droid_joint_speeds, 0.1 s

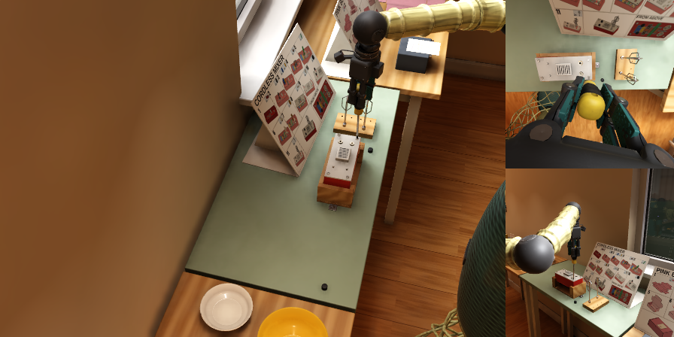R joints 113 74 83 121 -77 -99 58, 582 -385 274, 1 0 -100, -17 -99 0, 31. Torso joints 627. Base. Camera 286 888 1393, 31 -60 -74, -91 -42 -4

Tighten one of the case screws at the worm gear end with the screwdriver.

[-0.15, 0.00, 0.16, 0.00, 0.00, -0.09, 1.93, 0.81, 0.003, 0.000, 0.000, 0.00]
